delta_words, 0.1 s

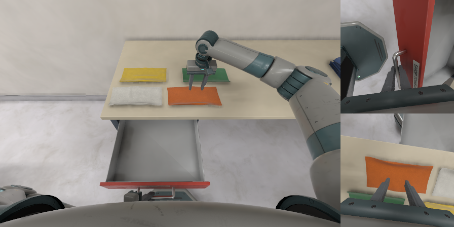R 141 547 553, 0 99 10, -100 0 0, 54. L -85 729 54, 35 85 40, -1 -43 90, 14. Base. Head 0 55. Camera 1430, 0 82 57, 100 0 0

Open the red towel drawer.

R right 0 L left 2 up 1 near 4 tipaway 0 close 7 B500500500
